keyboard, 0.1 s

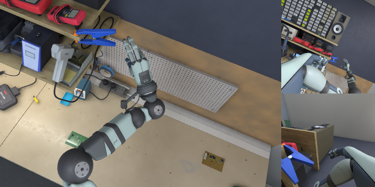R 24 606 474, -44 2 90, -7 -100 -1, 81, tips 13 -11 103, 20 89 104, 5 90 105, -9 34 55. L -429 489 64, 98 19 8, 6 12 -99, 81, tips 13 10 103, 18 -89 104, 3 -89 105, -11 -90 102. Camera 1348, 10 88 47, 99 -11 0

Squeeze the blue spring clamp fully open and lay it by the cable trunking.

R> a2 w1
